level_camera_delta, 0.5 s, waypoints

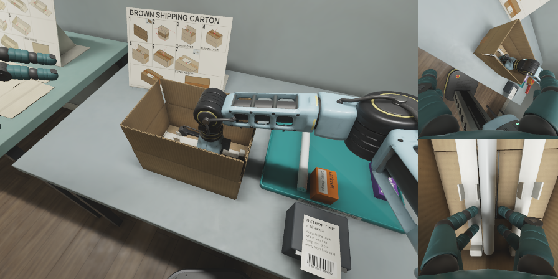R 5 517 321, 0 100 0, 34 0 94, 31, tips 19 -24 131, 19 24 131, -19 24 131, -19 -25 131. L -300 218 243, 47 82 33, 78 -56 28, 112, tips 19 87 118, 19 -86 119, -19 -88 118, -19 88 118. Base. Head 0 52. Camera 548, 0 79 62, 100 0 0

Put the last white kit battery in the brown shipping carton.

R501331504502500504501t500500500i500500500m500500500r500502500 L500500500500500500500t500501500i500498500m500500500r500500500 B500500500
